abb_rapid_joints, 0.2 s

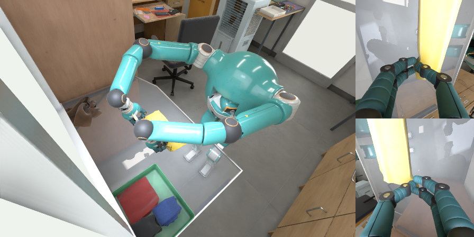R joints 117 61 -93 76 120 -98 44, 512 -228 866, -43 3 -90, 90 -10 -43, 0, tips 0 -5 145, 12 5 147, -12 -3 144. L joints 121 16 -84 39 -63 104 -137, 525 -44 866, -41 3 -91, -90 10 41, 0, tips 0 8 146, 12 -5 147, -12 -4 147. Torso joints 378. Base. Camera 814 228 1574, -50 -38 -78, -71 69 12
T_ROB_R: MoveAbsJ [117.2,61.3,-92.8,76.3,120.3,-97.9,43.9], vmax, fine, tool0;
T_ROB_R: g_MoveTo 0.0;
T_ROB_R: Set_thumb [0.0,-5.2,145.4];
T_ROB_R: Set_index [11.5,4.9,146.7];
T_ROB_R: Set_middle [-11.5,-3.1,143.8];
T_ROB_L: MoveAbsJ [121.4,16.2,-84.5,38.7,-63.3,103.9,-136.6], vmax, fine, tool0;
T_ROB_L: g_MoveTo 0.0;
T_ROB_L: Set_thumb [0.0,8.4,146.4];
T_ROB_L: Set_index [11.5,-4.7,147.0];
T_ROB_L: Set_middle [-11.5,-3.6,147.4];
Set_torso [378.1];
Set_base [0.0,0.0,0.0];

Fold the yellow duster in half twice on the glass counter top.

T_ROB_R: MoveAbsJ [117.3,61.4,-92.8,76.5,120.2,-97.8,43.9], vmax, fine, tool0;
T_ROB_R: Set_thumb [0.0,18.0,131.5];
T_ROB_R: Set_index [11.5,-14.5,136.5];
T_ROB_R: Set_middle [-11.5,-14.9,136.9];
T_ROB_L: MoveAbsJ [121.4,16.4,-84.5,39.1,-63.3,103.7,-136.4], vmax, fine, tool0;
T_ROB_L: Set_thumb [0.0,-17.2,131.8];
T_ROB_L: Set_index [11.5,14.3,137.1];
T_ROB_L: Set_middle [-11.5,16.4,136.8];
Set_base [-0.1,0.1,0.0];
